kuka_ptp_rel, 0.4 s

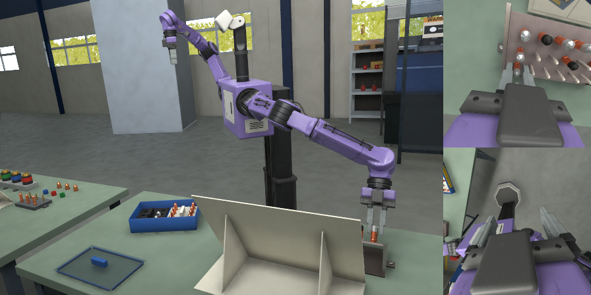R joints 170 40 55 88 35 -159 112, 353 -234 1441, 0 0 -100, 0 -100 0, 94. L joints 147 86 -114 64 127 -82 -86, -111 808 924, 32 38 -87, 77 -64 0, 21. Torso joints 832. Base. Camera 481 1618 1478, -17 -95 -27, -98 20 -8

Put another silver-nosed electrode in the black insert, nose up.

L: PTP_REL {A1 -0.16, A2 -0.32, A3 -0.29, A4 0.49, A5 0.33, A6 -0.68, A7 0.17}
L: GRIP(0.2)
